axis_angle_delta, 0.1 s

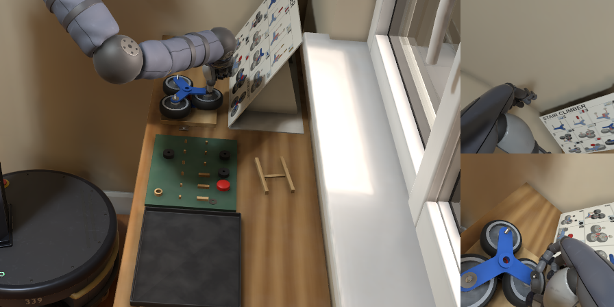R 495 -171 825, 0 0 -100, 26 97 0, 4, tips 18 32 106, 18 60 108, 7 44 66, -10 41 58, -22 41 53. L 610 -23 1312, 0 0 -100, -100 0 0, 96, tips 15 12 123, 21 -106 124, 4 -106 125, -13 -107 122, -28 -104 102. Camera 111 -1605 1815, 24 74 -63, 97 -24 8

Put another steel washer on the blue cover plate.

right position: 0.0 0.0 -0.7; rotation: -0.58 -0.81 0.11 0.1; gripper: 0.0; thumb: 0.0 0.3 -0.2; index: 0.1 -0.5 -0.2; middle: 0.0 0.0 0.0; ring: 0.0 0.0 0.0; little: 0.1 0.0 0.0
left position: 0.0 0.0 0.0
